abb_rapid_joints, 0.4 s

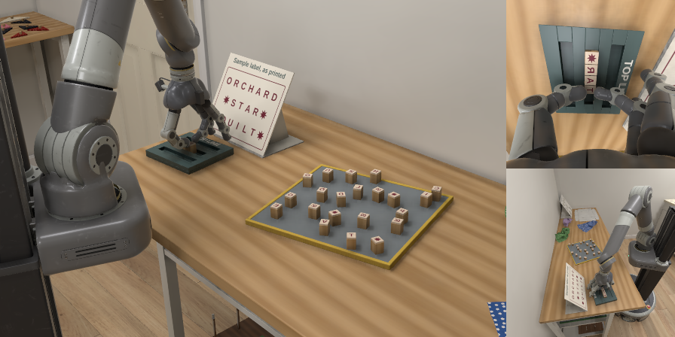R joints -41 26 18 112 -25 49 26, 341 415 38, 2 1 -100, 88 47 2, 11, tips 0 -19 158, 30 94 176, 0 16 160, -30 95 176. Torso joints 679. Base. Camera 45 -1201 748, 24 87 -44, 95 -30 -5
MoveAbsJ [-41.5,26.4,17.5,112.1,-25.2,49.2,25.6], vmax, fine, tool0;
g_MoveTo 11.3;
Set_thumb [0.0,-18.9,157.8];
Set_index [30.3,94.4,175.8];
Set_middle [0.0,15.7,160.0];
Set_ring [-30.3,94.9,176.3];
Set_torso [678.8];
Set_base [0.0,0.0,0.0];

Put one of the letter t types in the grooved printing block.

MoveAbsJ [-41.5,26.4,17.5,112.1,-25.2,49.3,25.6], vmax, fine, tool0;
g_MoveTo 14.7;
Set_thumb [0.0,-21.1,157.8];
Set_middle [0.0,17.7,160.0];
Set_ring [-30.3,94.5,176.5];
Set_base [0.1,0.0,0.0];
